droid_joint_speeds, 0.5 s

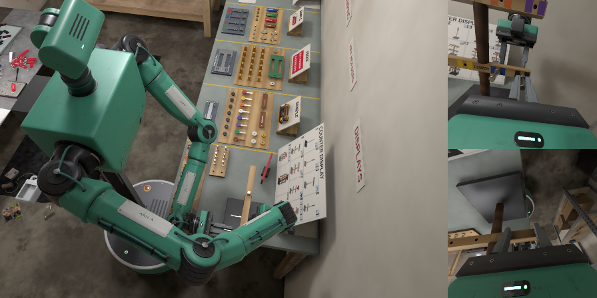R joints 83 20 -118 67 117 -81 -140, 586 -150 147, -48 0 -88, 1 -100 0, 50. L joints 44 -10 -111 72 -40 -98 -70, 511 -180 142, 100 -1 0, -1 -100 0, 9. Torso joints 830. Base. Camera 538 -515 1299, -8 51 -85, 99 17 1

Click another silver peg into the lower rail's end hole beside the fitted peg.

[0.00, 0.00, 0.00, 0.00, 0.00, 0.00, 0.00, 0.54, 0.00, 0.00, 0.00, -0.03, -0.01, 0.01, 0.01, 1.00, 0.000, 0.000, 0.000, 0.000]
